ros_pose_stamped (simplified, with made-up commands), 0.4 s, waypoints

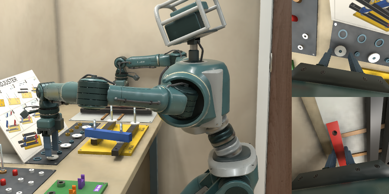R 447 -546 36, -1 0 -100, -1 100 0, 24. L 500 240 40, 0 0 -100, 1 -100 0, 51. Base. Camera -96 1515 516, 19 -96 -21, -98 -19 -2
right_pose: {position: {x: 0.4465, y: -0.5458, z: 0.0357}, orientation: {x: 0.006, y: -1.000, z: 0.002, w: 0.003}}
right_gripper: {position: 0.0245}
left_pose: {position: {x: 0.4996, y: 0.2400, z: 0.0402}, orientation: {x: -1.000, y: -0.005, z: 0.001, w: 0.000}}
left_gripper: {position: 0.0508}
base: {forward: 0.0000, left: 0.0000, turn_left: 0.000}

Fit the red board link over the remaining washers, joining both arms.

right_pose: {position: {x: 0.4098, y: -0.4052, z: 0.0862}, orientation: {x: -0.042, y: -0.999, z: 0.002, w: 0.001}}
right_gripper: {position: 0.0125}
left_pose: {position: {x: 0.4994, y: 0.2401, z: 0.0403}, orientation: {x: -1.000, y: -0.005, z: 0.001, w: 0.000}}
left_gripper: {position: 0.0514}
